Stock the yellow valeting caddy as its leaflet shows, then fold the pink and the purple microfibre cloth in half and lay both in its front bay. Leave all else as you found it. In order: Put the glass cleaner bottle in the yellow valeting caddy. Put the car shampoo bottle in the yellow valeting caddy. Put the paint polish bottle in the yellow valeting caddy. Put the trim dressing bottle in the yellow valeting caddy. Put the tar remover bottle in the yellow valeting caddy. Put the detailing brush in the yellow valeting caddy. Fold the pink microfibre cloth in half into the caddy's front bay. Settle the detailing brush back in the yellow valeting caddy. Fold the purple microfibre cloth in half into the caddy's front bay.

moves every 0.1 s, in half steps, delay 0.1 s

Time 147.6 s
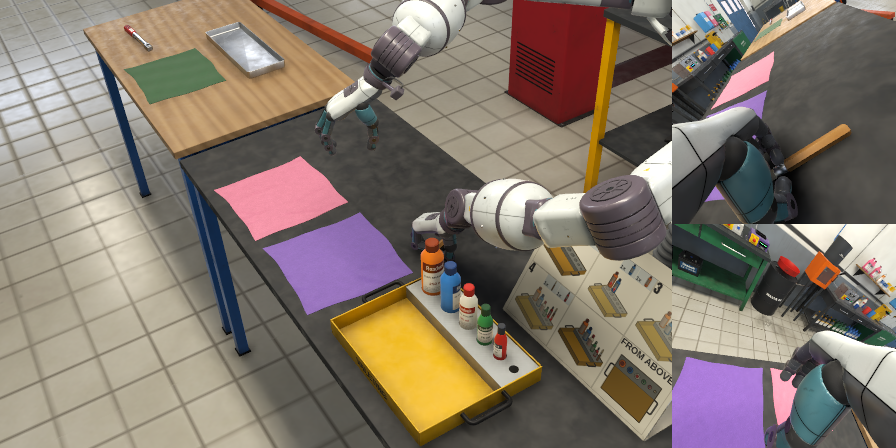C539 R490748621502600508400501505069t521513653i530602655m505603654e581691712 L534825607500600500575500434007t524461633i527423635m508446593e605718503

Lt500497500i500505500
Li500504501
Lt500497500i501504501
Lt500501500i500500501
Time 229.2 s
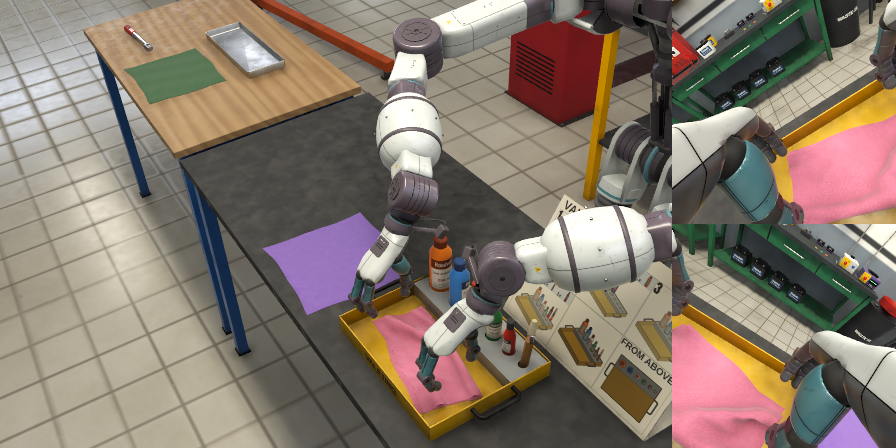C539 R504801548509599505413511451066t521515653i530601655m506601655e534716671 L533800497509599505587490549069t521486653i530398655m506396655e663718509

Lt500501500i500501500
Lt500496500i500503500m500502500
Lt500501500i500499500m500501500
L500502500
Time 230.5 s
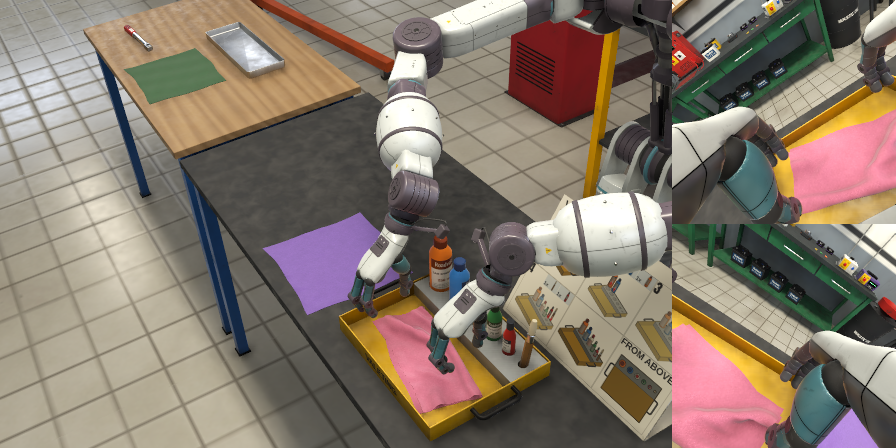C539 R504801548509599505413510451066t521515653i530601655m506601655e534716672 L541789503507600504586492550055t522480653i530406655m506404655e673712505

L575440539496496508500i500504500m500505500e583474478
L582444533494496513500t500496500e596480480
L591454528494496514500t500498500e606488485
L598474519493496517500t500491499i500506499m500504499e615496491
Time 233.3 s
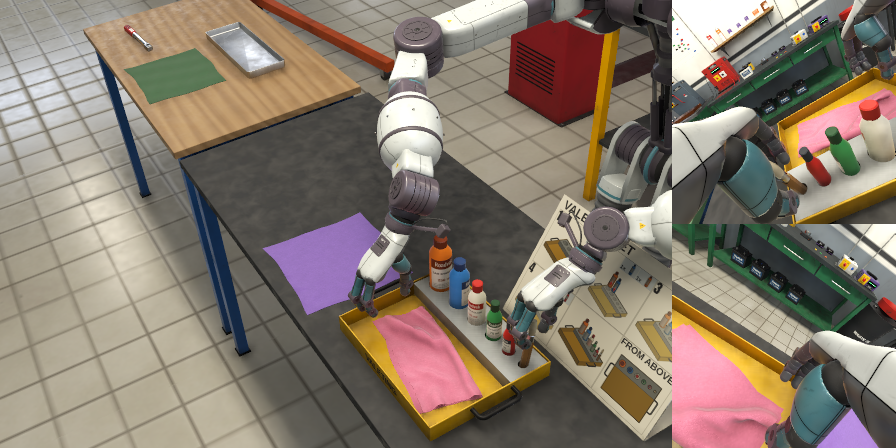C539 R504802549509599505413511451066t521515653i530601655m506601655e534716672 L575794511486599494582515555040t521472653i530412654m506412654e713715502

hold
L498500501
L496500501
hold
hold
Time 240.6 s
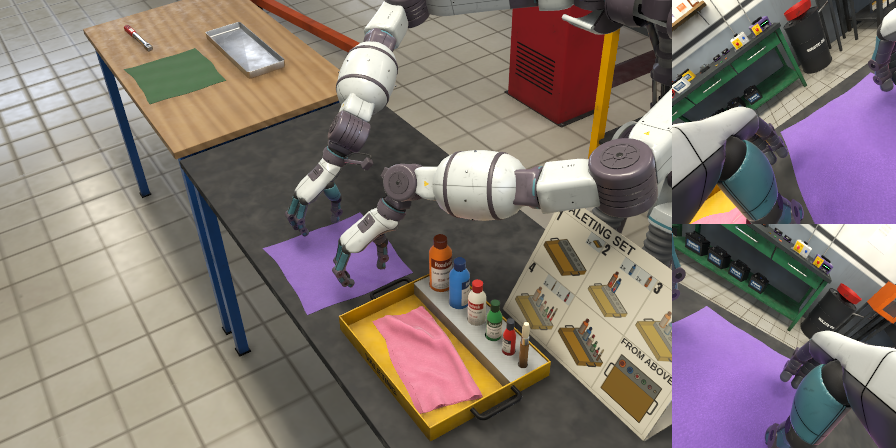C539 R463812633500600500409500459066t521515653i530601655m506601655e532715743 L488808581501600501591499541066t521485653i530399655m506398654e614728547

R497508509 L489526512
L496506501
hold
hold
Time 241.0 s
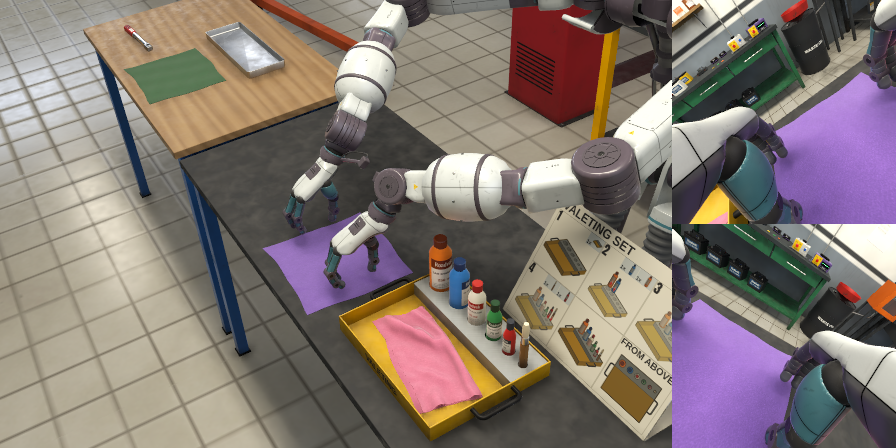C539 R462813635500600500409500459066t521515653i530601655m506601655e532715743 L485812584500600500591500541066t521485653i530399655m506398654e613730550

hold
hold
R498498501
hold
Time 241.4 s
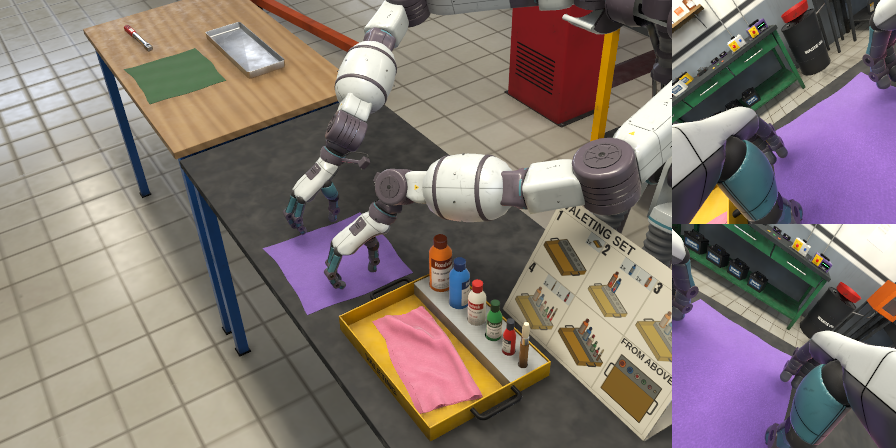C539 R462813635500600500409500459066t521515653i530601655m506601655e532715743 L485813584500600500591500541066t521485653i530399655m506398654e613731550

hold
hold
hold
R500516500500502500500 L499512498
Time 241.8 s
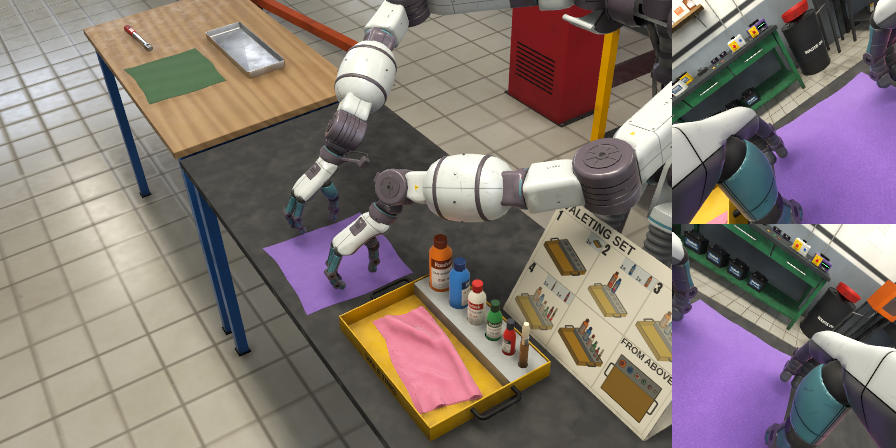C539 R462813635500600500409500459066t521515653i530601655m506601655e532715743 L485813584500600500591500541066t521485653i530399655m506398654e613731550

R503530501 L501524496500502500500
R503536501 L501528497
R501528502 L499520498
R501520502 L499514498
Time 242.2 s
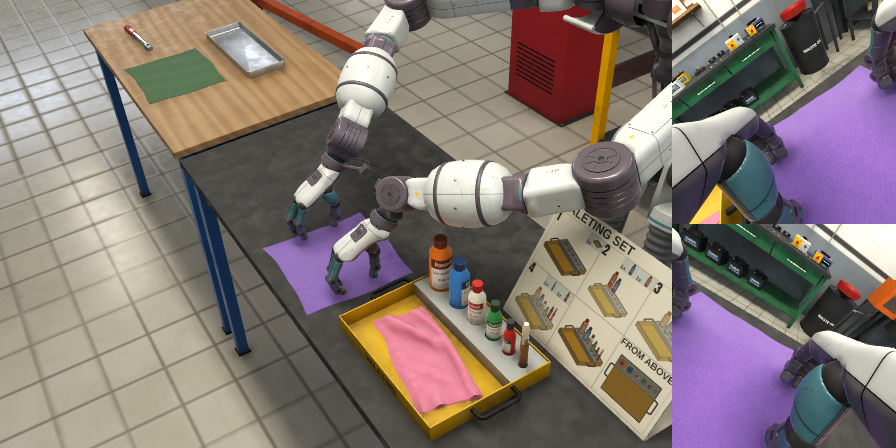C539 R463820635500600500409500459066t521515653i530601655m506601655e533718742 L485818583500600500591500540066t521485653i530399655m506398654e613733550

R501518502 L502516499
hold
hold
hold
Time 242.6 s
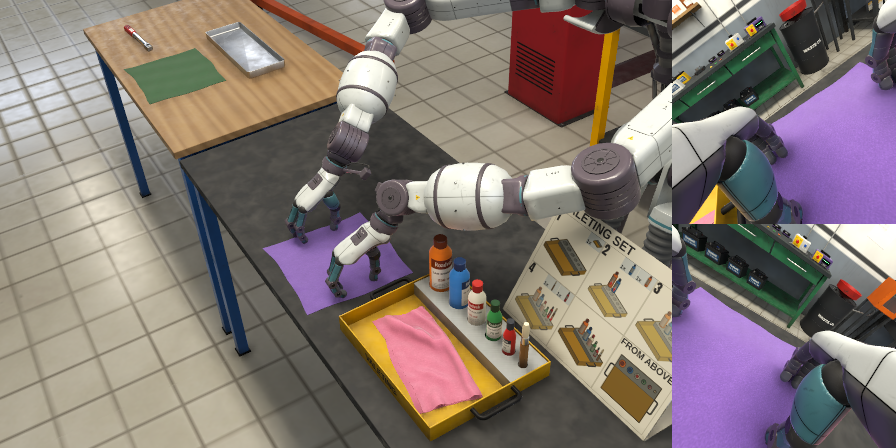C539 R463821636500600500409500460066t521515653i530601655m506601655e533719742 L486819583500600500591500540066t521485653i530399655m506398654e613735551

L498502501m500501500
Rt500502500i500498500m500498500 Lt500498500i500502500m500502500
R500504500t500505500i500495500m500495500 Lt500495500i500505500m500505500
L500502500
Rt500504500i500495500m500495500 Lt500496500i500505500
Rt500504500i500495500m500499500 Lt500496500i500505500m500505500
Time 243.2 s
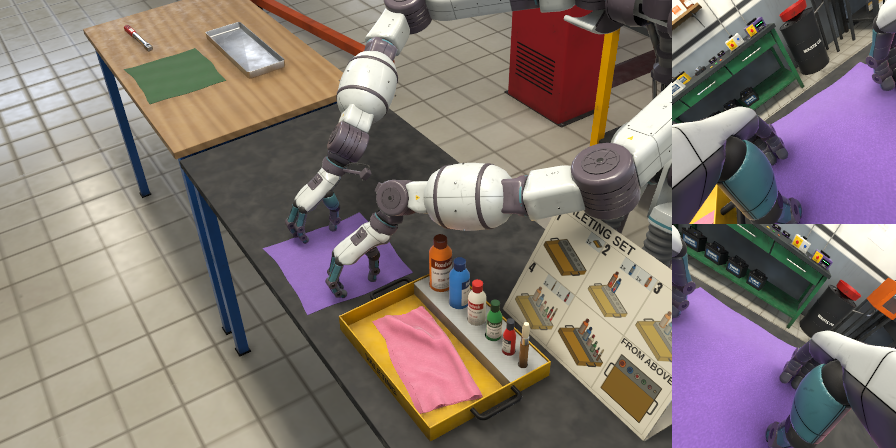C539 R462821636500600500409500459059t521518654i530597655m506600655e533719742 L485819583500600500591500540059t521481653i530403655m506401654e613735551

Rt500504500i500495500 Li500505500
Rt500504500i500494500 Lt500496500i500505500m500505500
Rt500504500i500494500m500499500 Lt500496500i500505500m500505500
Rt500505500i500494500m500499500 Lt500496500i500506500m500505500
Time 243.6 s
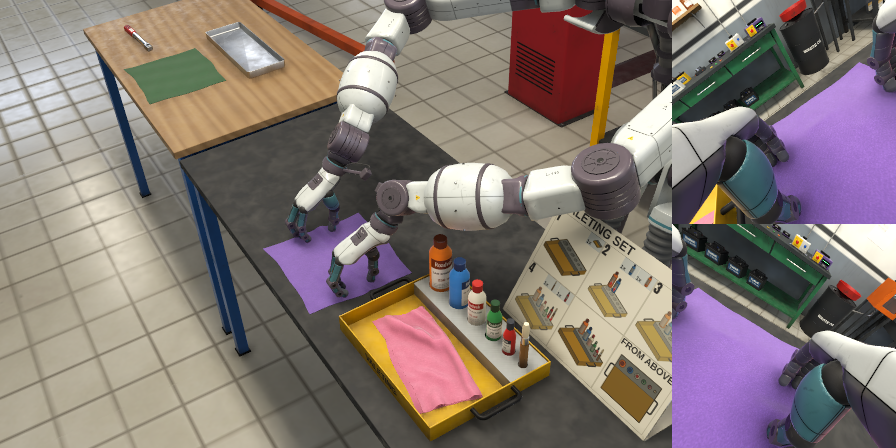C539 R463821636500600500409500459054t521521654i530590655m506601655e533719742 L486819583500600500592500540052t521478654i529408655m506404654e613735551

Ri500494500 Lt500495500i500506500m500505500
Rt500505500i500494500 Lt500495500i500506500m500505500
Rt500505500i500494500 L500504500t500495500i500507500m500505500
Rt500506500i500494500m500499500 Lt500495499i500507499m500505500
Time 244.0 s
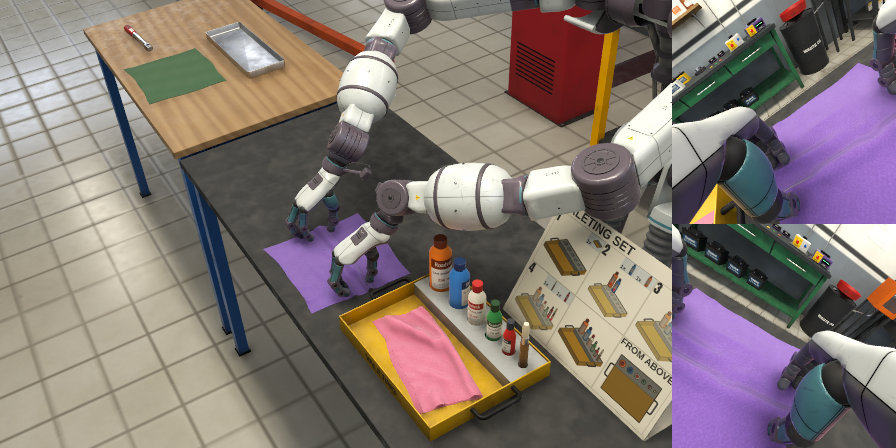C539 R463821636500600500409500459047t521524654i530583655m506601655e533719742 L485819583499600500592500540043t521474654i530412655m506409654e613735551

Rt500506500i500494500 Lt500495499i500503499m500505500
Rt500507499i500494500 Lt500495500m500505500
Rt500508499i500494500 Lm500505500
Rt500508499i500494500 Lt500497500m500505500
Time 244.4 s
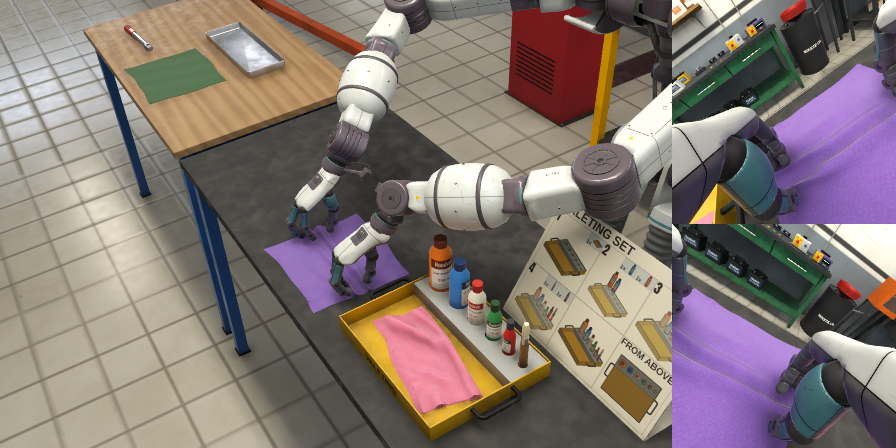C539 R463821636500600500409500459037t521531654i530575655m506601655e533719742 L485819583499600500592501540033t522468653i530415654m506414655e613735551

Ri500493500 Lt500496500m501500500
Rt500504500i500492499 Lt500495500m500499500
Rt500503500i500497499
Rt500503500 Lt500495500
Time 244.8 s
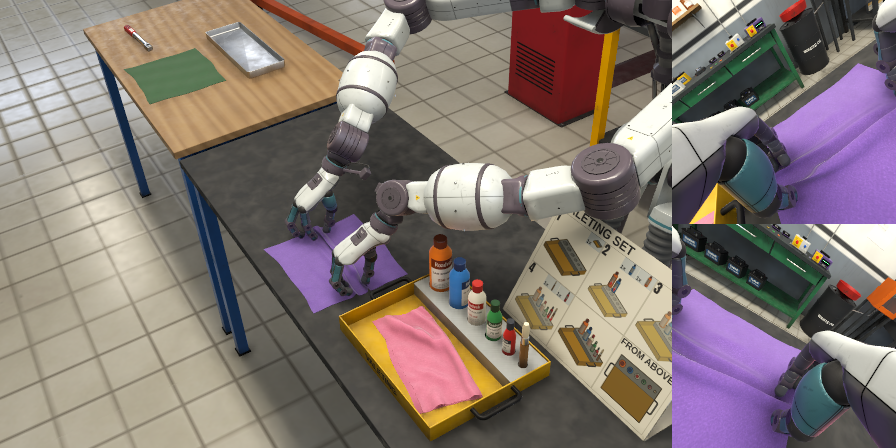C539 R462821636500600500409500460029t521536653i530571656m506600655e533719742 L486819583500600500592500540029t522464654i530415654m506414655e613735551

Rt500504500 Lt500495500
Lt500495500
Rt500504500 Lt500494499
Rt500504500 Lt500493499
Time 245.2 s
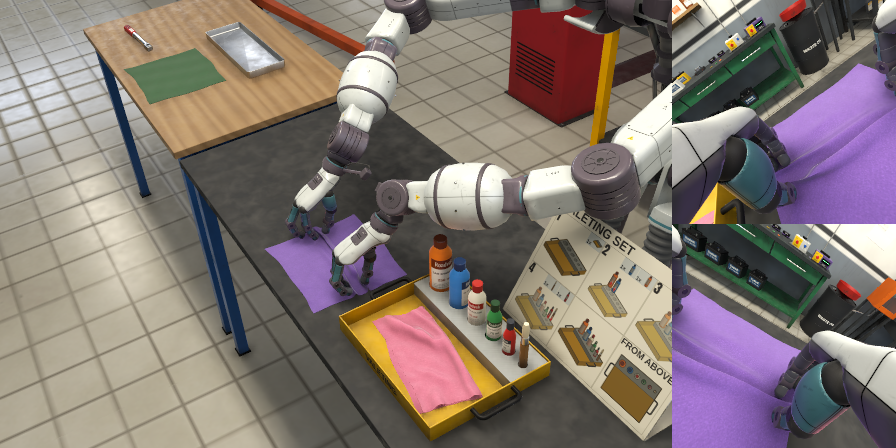C539 R463821636500600500409500460026t522540653i530572655m506600655e533719742 L486819583500600500592500540026t522461654i530415654m505413655e613735551

hold
Rt500504500 Lt500496500
Rt500504500 Lt500497500
Lt500497500
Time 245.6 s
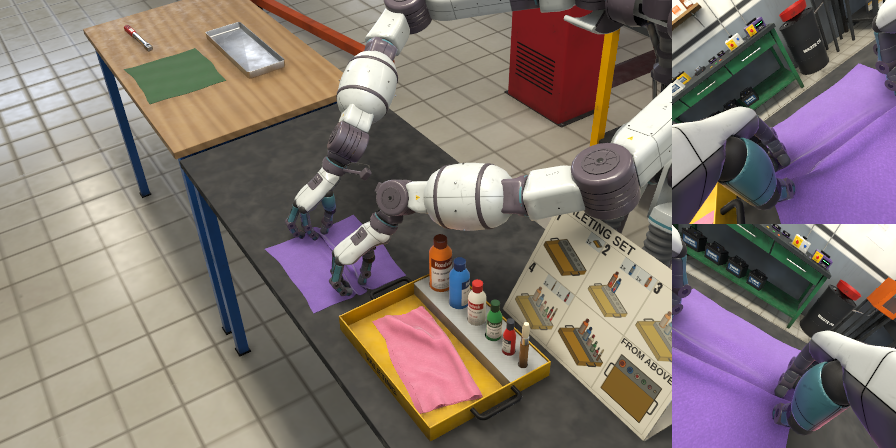C539 R463821636500600500409500460021t522544653i530572655m506600655e533719742 L486819583500600500592500540021t522455653i530415654m506414655e613735551

Rt500504500 Lt500496500
Rt500504500 Lt500496500
Rt499504500 Lt500495499
Rt499505500 Lt500494499
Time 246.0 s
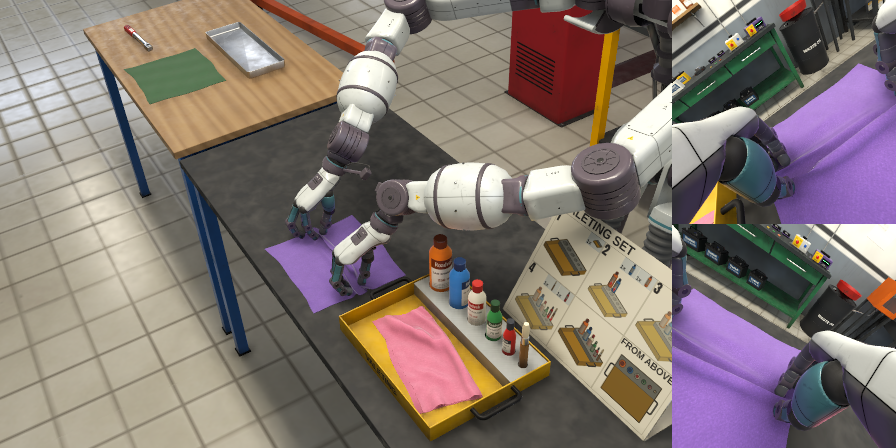C539 R463821636500600500409500460018t522547654i530572655m506600655e533719742 L486819583500600500592500540019t522454654i530415654m505413655e613735551

Lt500494499
Rt500506500
Rt500505498i500497499 Lt500497500
Rt500510496i500494498m500497499 Lt500496500
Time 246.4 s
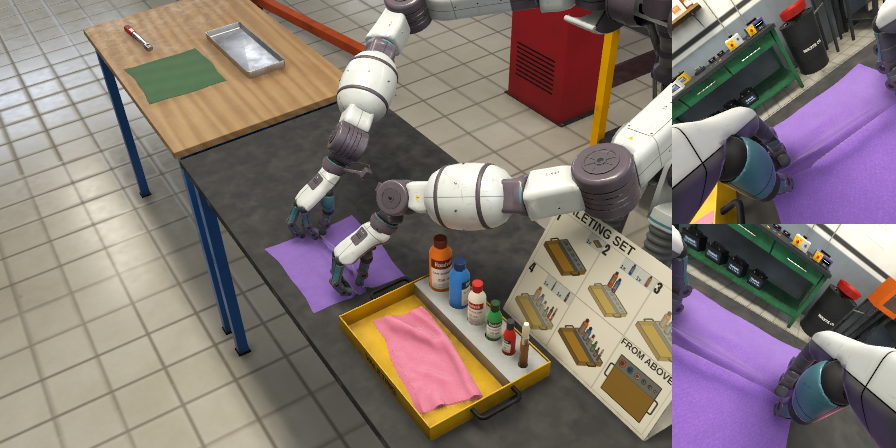C539 R463821636500600500409500459015t522550655i530570655m506600655e533719742 L486819583500600500592500540013t522448653i530415654m506414655e613735551

Rt501514495i500492497m500495499 Lt500497499i500502500m500502500
Rt501514495i499491497m500495499 Lt500492497i500506499m500504499
Lt501489495i500508498m500505498
Li500507498
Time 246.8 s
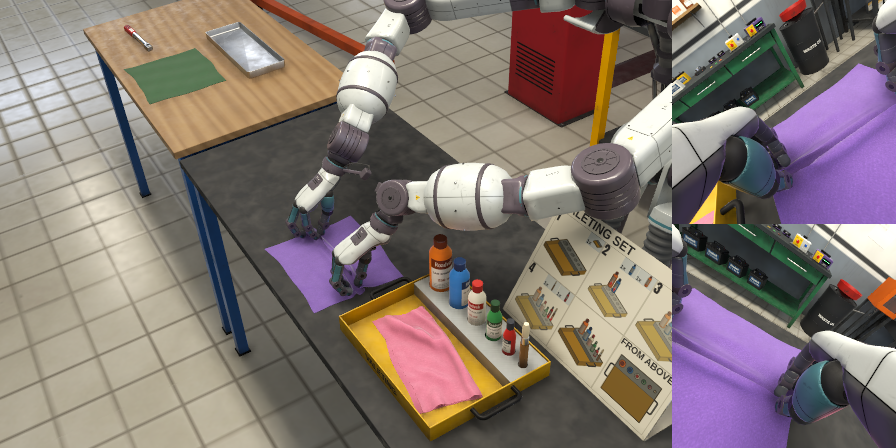C539 R463821636500600500409500459010t521553653i530570655m506596654e533719742 L486819583500600500592500540005t522443652i530419654m506416654e613735551

hold
Rm500499500 Lt500497499m500501500
hold
Rt502513496
Ri500490497
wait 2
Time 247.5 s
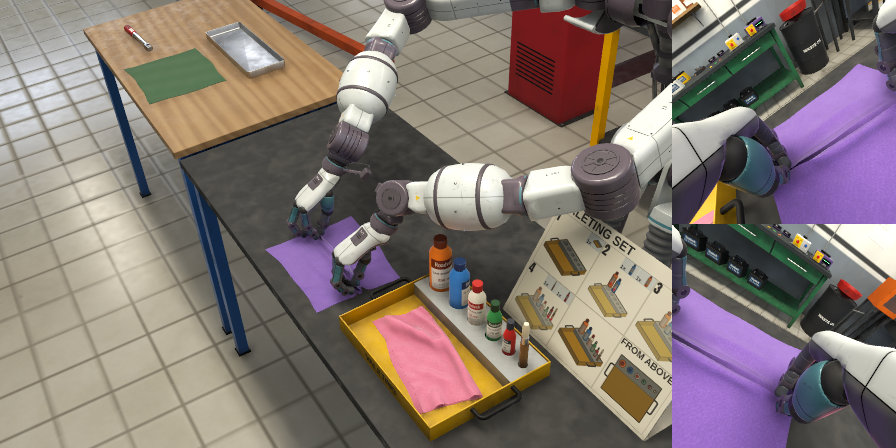C539 R463821636500600500409500459008t521554653i530570655m506594654e533719742 L486819583500600500591500540000t523437649i530422653m506419653e613735551

hold
hold
L500504500
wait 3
R500502500 L500500500
R500498500 L500496500
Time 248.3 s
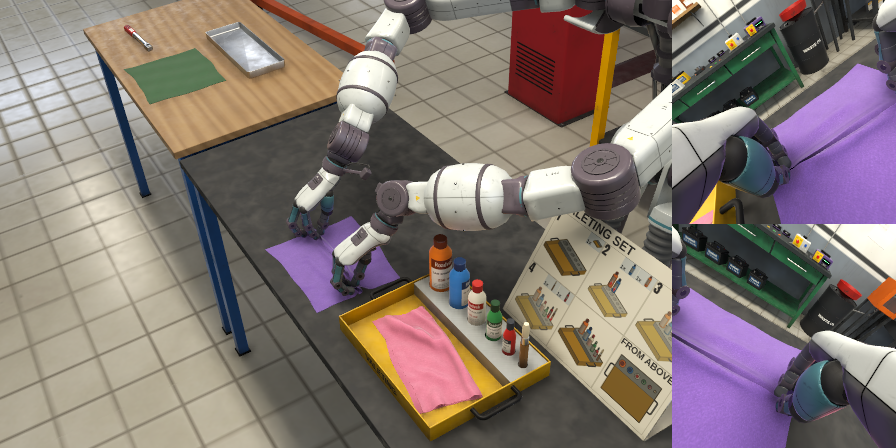C539 R463821636500600500409500459008t521554653i530570655m506594654e533719742 L486820583500600500591500540000t522437649i530422653m506419653e613735551

R499496498 L497494499
R499492498 L497492499
R500478500 L500482500
R501462502 L503468501e499476490
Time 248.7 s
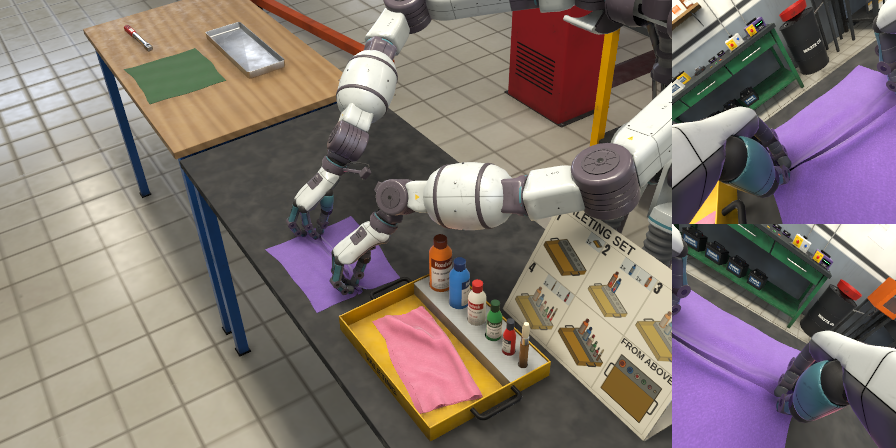C539 R463819635500600500409500459007t520555653i530570655m506594654e533718742 L485817583500600500592500540000t522437649i530422653m506419653e614734550

R501444502e500470513 L500450500
R500436500e500466513 L500442500t499508504i500498502m500500502
R502442499e500472513 L500448500t499507504i500499502m500502502
R502456499e501480510 L500460500t500510503i500501501m500503501
